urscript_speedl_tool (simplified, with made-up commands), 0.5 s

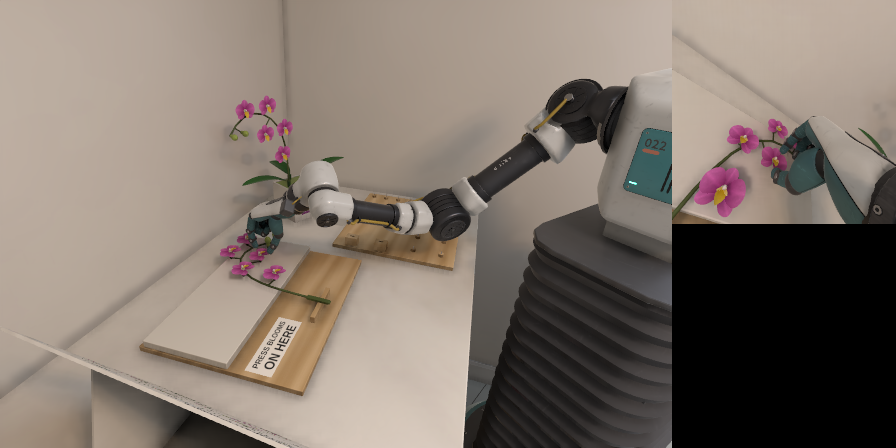R -165 459 765, -17 98 3, -92 -17 35, 13, tips 15 27 124, 15 67 125, 6 44 74, -10 41 66, -21 39 59. Base. Camera 1333, 1 46 89, 100 -2 0

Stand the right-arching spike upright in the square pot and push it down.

speedl(in_tool([0.002, 0.000, 0.023, 0.05, -0.04, -0.01]), a=5)
rq_move(221)
set_thumb([0.000, 0.000, 0.000])
set_index([0.000, 0.000, 0.000])
set_middle([0.000, 0.000, 0.000])
set_ring([0.000, 0.000, 0.000])
set_little([0.000, 0.000, 0.000])
set_base([0.000, 0.000, 0.000])
